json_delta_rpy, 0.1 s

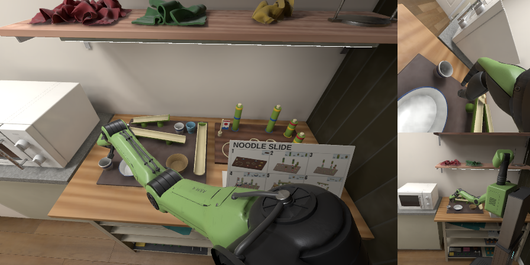R 729 -75 106, 21 -27 -94, 80 59 1, 4, tips 15 33 125, 15 61 126, 7 44 74, -10 40 66. Base. Head -40 45. Camera 112 -53 693, 54 -45 -70, -64 -77 0

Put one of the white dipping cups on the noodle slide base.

{"arm": {"position": {"x": -0.1, "y": 0.9, "z": 0.1}}, "base": {"forward": 0.0, "left": 0.0, "turn_left": 1.7}}
